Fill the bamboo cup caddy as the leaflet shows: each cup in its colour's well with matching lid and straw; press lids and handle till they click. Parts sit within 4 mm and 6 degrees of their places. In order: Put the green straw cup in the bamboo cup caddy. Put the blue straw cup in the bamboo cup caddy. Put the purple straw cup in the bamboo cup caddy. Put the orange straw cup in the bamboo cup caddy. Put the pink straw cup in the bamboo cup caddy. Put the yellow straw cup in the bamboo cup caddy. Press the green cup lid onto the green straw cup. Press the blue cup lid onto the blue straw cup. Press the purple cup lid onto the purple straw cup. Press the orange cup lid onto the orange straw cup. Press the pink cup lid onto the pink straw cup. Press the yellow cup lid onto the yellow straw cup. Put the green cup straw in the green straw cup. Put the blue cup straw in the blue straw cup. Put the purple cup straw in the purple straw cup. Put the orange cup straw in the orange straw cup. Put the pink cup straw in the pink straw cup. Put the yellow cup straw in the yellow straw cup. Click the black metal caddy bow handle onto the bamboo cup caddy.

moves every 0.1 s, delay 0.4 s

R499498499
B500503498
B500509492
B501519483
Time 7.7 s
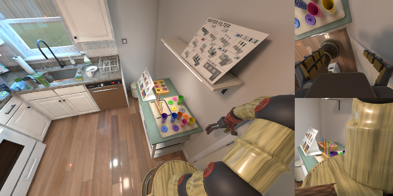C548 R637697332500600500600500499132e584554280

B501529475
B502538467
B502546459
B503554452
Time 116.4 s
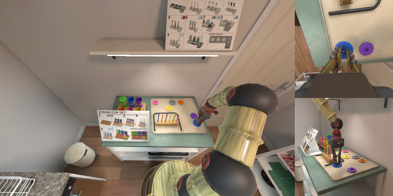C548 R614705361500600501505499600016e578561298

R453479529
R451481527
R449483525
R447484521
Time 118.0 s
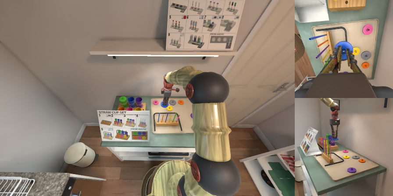C548 R532676392501600500505500600016e541553302

R443497498
R443499499
R444501500
R444503501
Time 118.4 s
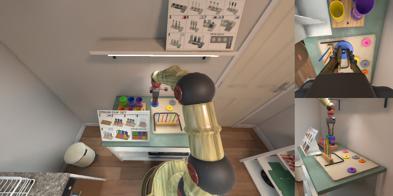C548 R512674392500600500505500600016e534554302

R444504502
R445506503
R447506505
R454507505
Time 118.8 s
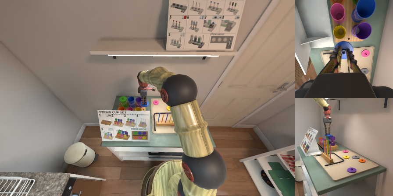C548 R489674392501600500505500600016e524557304

R462506506
R472505504
R481503503
R490500501
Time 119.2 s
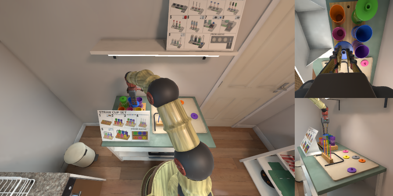C548 R467677394501600499505500600016e513563308

hold
R501498499
hold
hold
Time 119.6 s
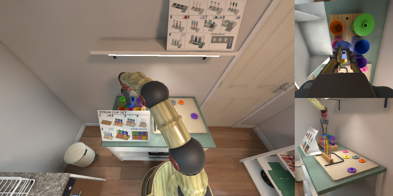C549 R456680395501600500505500600016e507569311

hold
hold
R503498498
hold
R503498499
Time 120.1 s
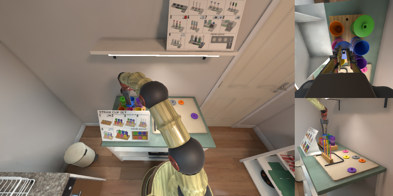C549 R456680396500600500505500600016e506570312

hold
hold
hold
hold
hold
